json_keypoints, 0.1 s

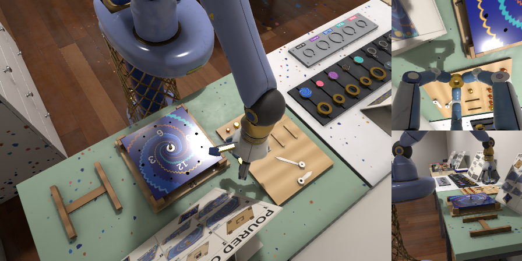R 568 -31 82, 1 1 -100, -69 73 -1, 22, tips 0 -20 131, 16 9 131, -16 9 132. Base. Camera 721 -294 715, -41 29 -86, 55 83 1
{"arm": {"points": [566.3, -31.4, 202.1, 582.5, -46.0, 82.3, 553.3, -15.4, 82.0], "thumb": [0.0, -20.0, 131.3], "index": [16.3, 9.2, 131.3], "middle": [-16.5, 8.9, 131.7]}, "base": [0.0, 0.0, 0.000]}

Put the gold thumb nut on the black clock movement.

{"arm": {"points": [519.8, -70.8, 204.9, 529.6, -79.5, 84.8, 510.2, -60.4, 85.0], "thumb": [0.0, -16.8, 129.6], "index": [10.0, 6.5, 127.6], "middle": [-9.7, 5.4, 127.7]}}
